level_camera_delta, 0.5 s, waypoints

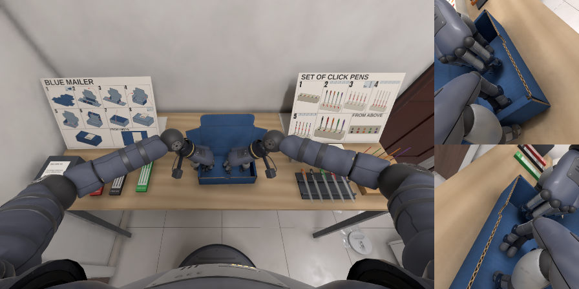R 75 654 343, -1 100 6, -100 -1 1, 28, tips 15 25 124, 23 69 125, 6 67 125, -10 42 57, -22 41 52. L -60 648 348, -12 99 9, -99 -12 -8, 8, tips 16 -27 125, 22 -50 121, 6 -51 120, -10 -44 55, -22 -41 51. Base. Head 0 54. Camera 671, 0 81 59, 100 0 0

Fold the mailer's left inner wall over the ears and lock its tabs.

R504520498499499499499t501503500i500499500m500502500r500498505l501499504 L499483503498498495492t499489498i501493503m500493505r500503508l501502506 B500500500
